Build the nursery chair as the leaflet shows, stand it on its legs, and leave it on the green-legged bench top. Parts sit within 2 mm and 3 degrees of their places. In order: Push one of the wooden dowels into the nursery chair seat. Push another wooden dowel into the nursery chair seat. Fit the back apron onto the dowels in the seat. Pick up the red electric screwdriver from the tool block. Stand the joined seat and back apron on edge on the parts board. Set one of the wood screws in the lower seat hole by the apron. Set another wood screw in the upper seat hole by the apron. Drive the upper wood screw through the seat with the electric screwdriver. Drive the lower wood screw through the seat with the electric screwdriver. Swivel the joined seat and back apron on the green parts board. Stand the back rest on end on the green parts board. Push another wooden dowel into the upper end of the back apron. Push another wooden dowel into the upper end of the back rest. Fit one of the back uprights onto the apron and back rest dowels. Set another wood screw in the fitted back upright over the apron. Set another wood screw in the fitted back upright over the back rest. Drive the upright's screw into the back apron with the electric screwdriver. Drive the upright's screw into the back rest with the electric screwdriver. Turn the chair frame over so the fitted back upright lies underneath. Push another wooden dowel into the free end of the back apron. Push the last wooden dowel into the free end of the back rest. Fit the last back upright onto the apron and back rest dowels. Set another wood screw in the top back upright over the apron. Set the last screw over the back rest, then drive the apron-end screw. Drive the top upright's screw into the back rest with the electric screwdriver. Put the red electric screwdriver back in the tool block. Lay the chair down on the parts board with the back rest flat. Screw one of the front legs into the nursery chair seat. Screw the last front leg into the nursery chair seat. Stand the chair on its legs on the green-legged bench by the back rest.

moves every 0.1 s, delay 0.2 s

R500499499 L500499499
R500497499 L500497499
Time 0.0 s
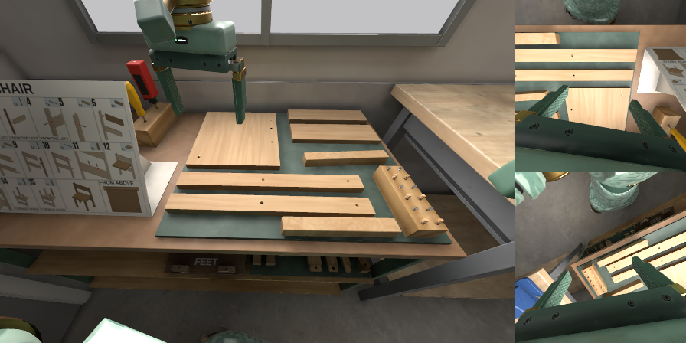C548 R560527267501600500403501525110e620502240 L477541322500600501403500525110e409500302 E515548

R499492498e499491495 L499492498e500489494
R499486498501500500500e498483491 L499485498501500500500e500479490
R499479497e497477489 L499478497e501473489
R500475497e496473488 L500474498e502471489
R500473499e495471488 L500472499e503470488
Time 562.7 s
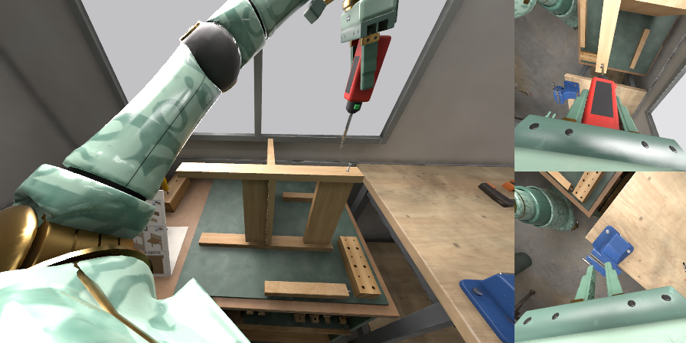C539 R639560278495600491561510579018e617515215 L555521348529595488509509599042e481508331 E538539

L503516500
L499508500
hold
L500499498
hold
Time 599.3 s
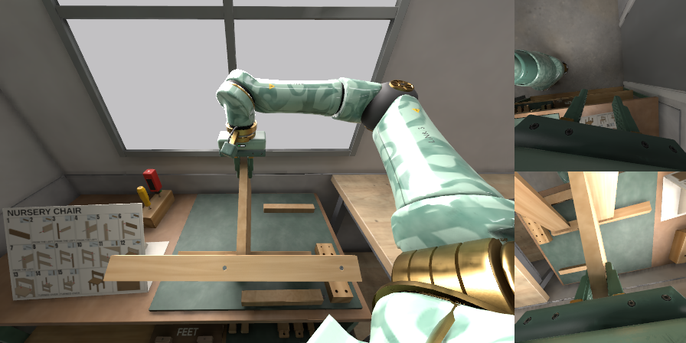C533 R490571348501599514400501498020e563519338 L351563256491597475405499530046e379518202 E463533

R501503447491499500500
R501497452491499500500
R501487460491500500500
R502468481493502500500
R502452502495507500500
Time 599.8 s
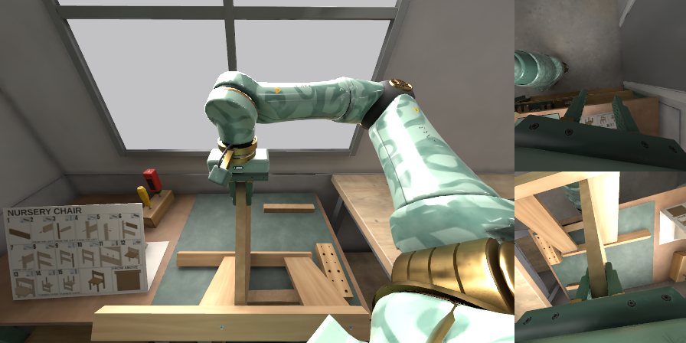C533 R491571321500600506400501498020e561519338 L351563256491597475405499530046e379518202 E463533

R503456526499514500500
R504473542502521502500
R506484551502524504500
R508485550499525503500
R510484543498525500500
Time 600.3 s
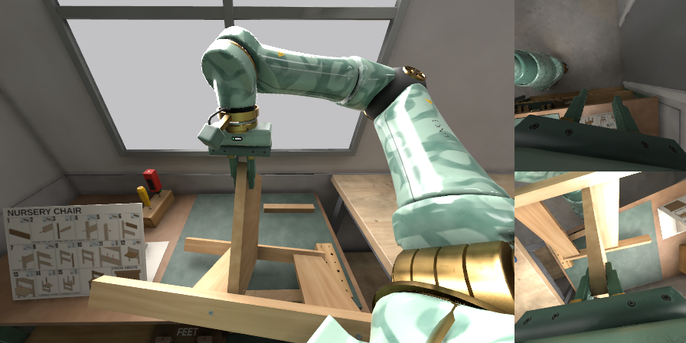C533 R493558326503600501401503516020e563514336 L351563256491597476405498530046e379518202 E463533

R511484535498525499500
R508485528499525501500
R505486521499525503500
R503488512499525502500
R502490503498524500500
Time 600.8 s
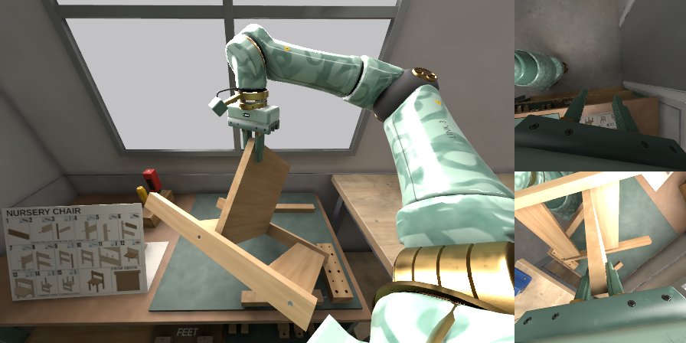C533 R497555348502600501419501559020e567515335 L351563256491596475405498530046e379518201 E463533

R501490497497523499500
R500490496497523500500
R500490497498523501500
R500491498498523501500
R501491497498522500500
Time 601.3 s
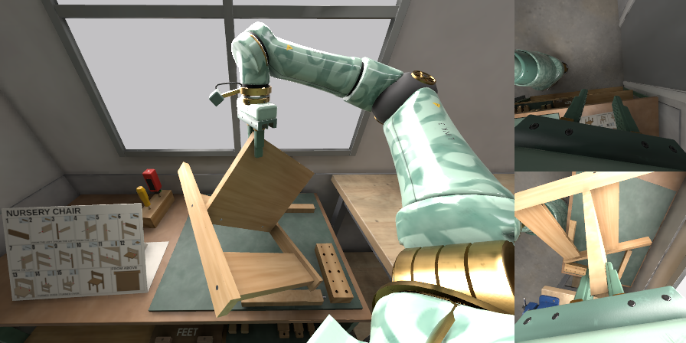C533 R498554351501600500456500590020e567516335 L351563256491596475405498530046e379518201 E463533

R501491496498523500500
R501491496498523500500
R500491497499523501500
R500491497499523501500
R501491497499523501500
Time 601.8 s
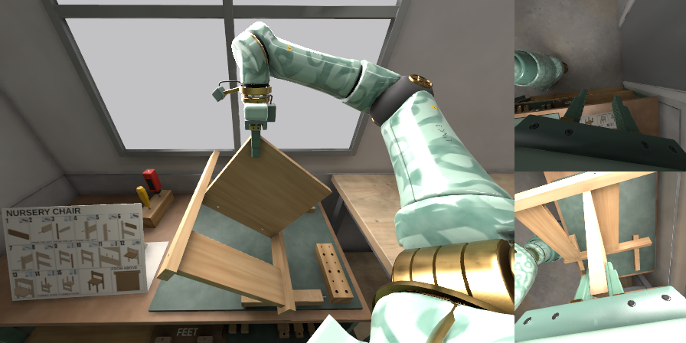C533 R498554351501600500501500600020e566517336 L351563256491596475405498530046e379518201 E463533

R501491497498523500500
R500491497499523500500
R500491497499523501500
R500491498499522502500e499508503
R497492498499522502500e498508503
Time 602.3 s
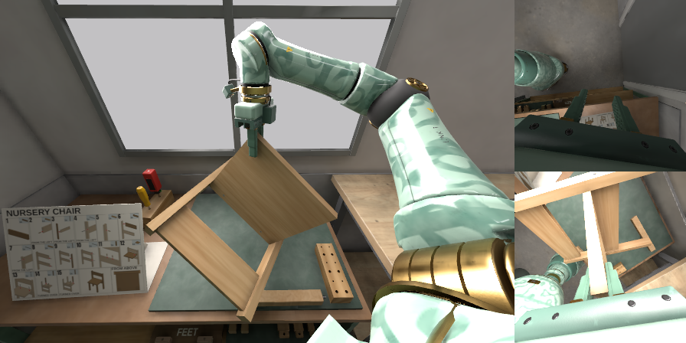C533 R498554351501600500547500588020e566518336 L351563256491596475405498530046e379518201 E463533

R493493497499523501500e493505503
R485494497499523501500e487502503
R478495498499523501500e480502504
R471497500500523501500e475502504
R468497502500523501500e471496502
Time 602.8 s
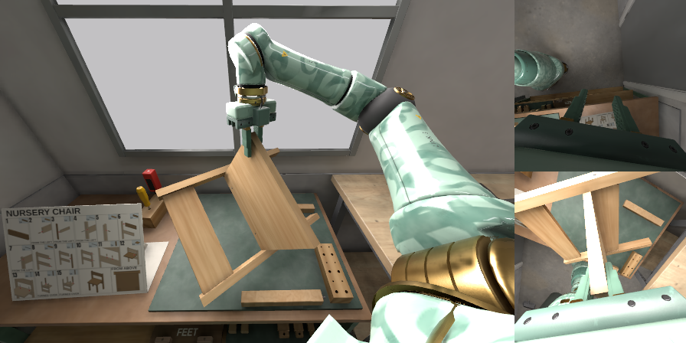C533 R495554351501600499581500558020e562522338 L351563256491596475405498530046e378518201 E463533

R465498506501523501500
R465498508501522500500
R470497508501517499500
R478494505501511499500
R488492501501506500500
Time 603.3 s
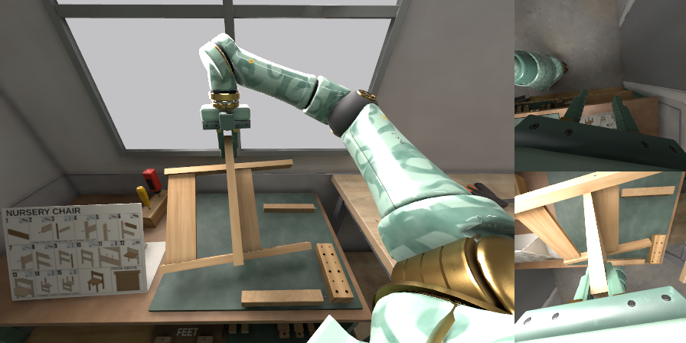C533 R478558354499600498599501515020e547524340 L351563256491596475405498530046e379518201 E463533

R495491499
R499490499501500501500
R500490498
hold
R501490497501501504500
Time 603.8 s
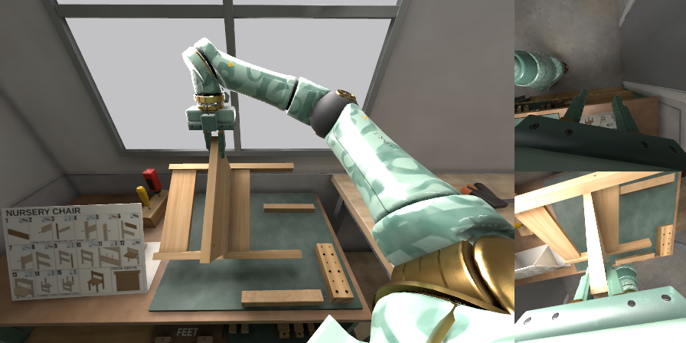C533 R471559357501600499600499503020e538524339 L351563256491596475405498530046e379518201 E463533

hold
R502491498501500501500
hold
hold
hold
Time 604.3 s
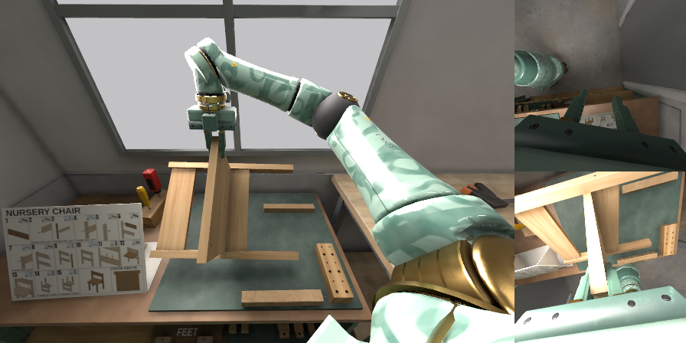C533 R471559357499600499600501502020e539524339 L351563256491596475405499530046e379518201 E463533

hold
hold
R502491497
hold
hold
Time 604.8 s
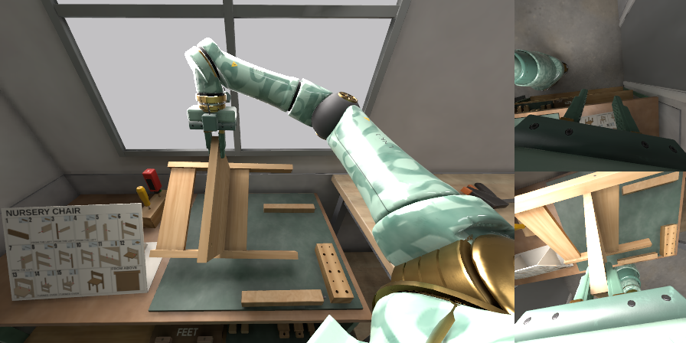C533 R471559357499600499600501502020e539524339 L351563256491596475405499530046e379518201 E463533

hold
hold
hold
hold
hold
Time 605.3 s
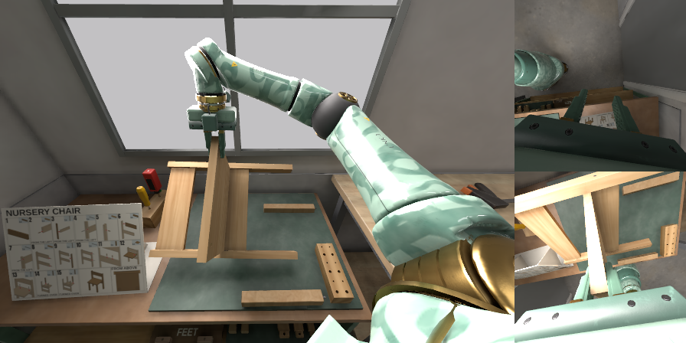C533 R471559357499600499600501502020e539524339 L351563256491596475405499530046e379518201 E463533

hold
hold
hold
hold
hold
